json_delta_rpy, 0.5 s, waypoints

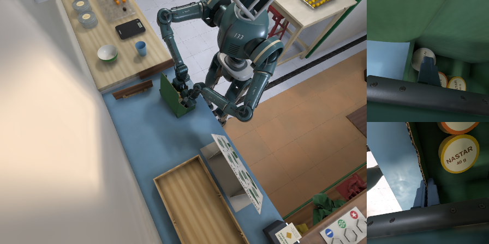R 394 -79 55, -1 -10 -100, 100 0 -1, 3. L 497 63 80, 60 -16 -78, -1 -98 19, 0. Base. Camera 770 525 1129, -20 -31 -93, -83 55 0

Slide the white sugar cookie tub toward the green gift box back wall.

{"right": {"position": {"x": -0.1, "y": -0.1, "z": 0.0}, "rotation": {"roll": -0.5, "pitch": 0.1, "yaw": 0.1}, "grip": 0.00}, "left": {"position": {"x": 6.1, "y": -4.7, "z": -16.9}, "rotation": {"roll": -0.8, "pitch": -0.3, "yaw": 0.1}}, "base": {"forward": 0.1, "left": 0.0, "turn_left": 0.0}}
